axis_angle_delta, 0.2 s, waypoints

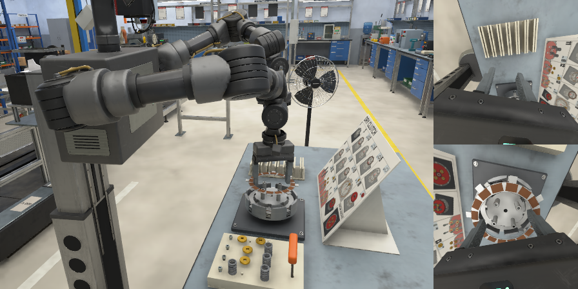R 516 -1 128, -1 0 -100, -96 -29 1, 88. L 520 277 222, 0 0 -100, 90 -43 0, 46. Base. Camera 493 -869 575, -15 92 -36, 99 15 -2

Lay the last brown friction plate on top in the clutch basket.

right position: 0.0 0.1 -1.7; rotation: 0.12 -0.97 -0.19 0.2; gripper: 9.2
left position: 0.0 0.0 0.0
base: 0.0 0.0 0.0
